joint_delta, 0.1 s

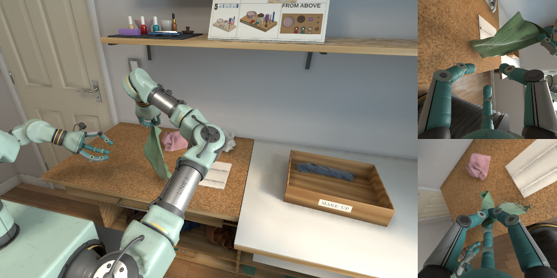R joints 107 14 -69 85 -145 115 8, 609 0 293, 58 18 -79, -73 -32 -61, 0, tips 0 -4 148, 6 4 149, -9 8 149. L joints 93 67 -82 117 -81 44 -17, 513 166 189, 43 -77 -47, 39 -31 87, 50, tips 0 33 147, 28 -16 146, -28 -16 146. Torso joints 217. Base. Camera -141 -421 666, 85 22 -47, 25 -97 1

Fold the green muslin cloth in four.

R525486484456513516534507t500515492i482490488m519486488 L524467492490463486660501t500500500i500500500m500500500 B500500500
